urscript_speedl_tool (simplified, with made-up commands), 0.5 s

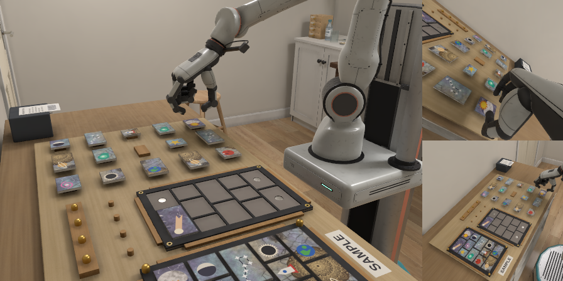R -56 379 1114, -1 100 -1, -92 -1 -39, 30, tips 23 31 156, 23 102 158, 9 62 105, -14 57 94, -30 55 85. Base. Camera 442, 0 39 92, 100 0 0

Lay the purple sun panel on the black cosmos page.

speedl(in_tool([-0.011, -0.005, 0.015, 0.00, 0.00, 0.00]), a=5)
rq_move(200)
set_thumb([0.000, 0.000, 0.000])
set_index([0.000, 0.000, 0.000])
set_middle([0.000, 0.000, 0.000])
set_ring([0.000, 0.000, 0.000])
set_little([0.000, 0.000, 0.000])
set_base([0.000, 0.000, 0.000])
